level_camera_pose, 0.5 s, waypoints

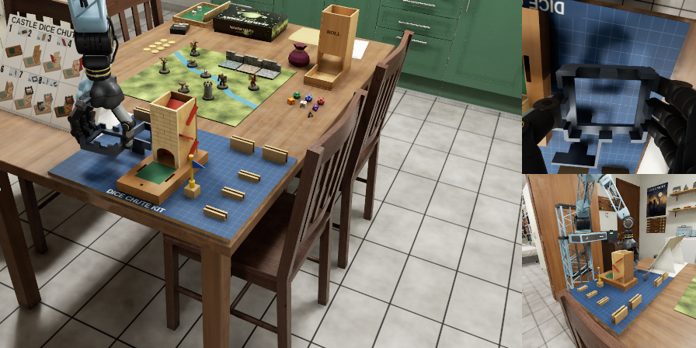R -382 759 1250, -2 100 1, -94 -2 34, 100, tips 0 -65 176, 30 58 178, 0 58 178, -30 59 178. Base. Camera 855, 3 57 82, 100 -5 0
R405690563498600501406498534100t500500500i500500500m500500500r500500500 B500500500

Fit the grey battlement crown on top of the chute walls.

R412665560499600501436499577086t500535497i500480499m500481499r500481499
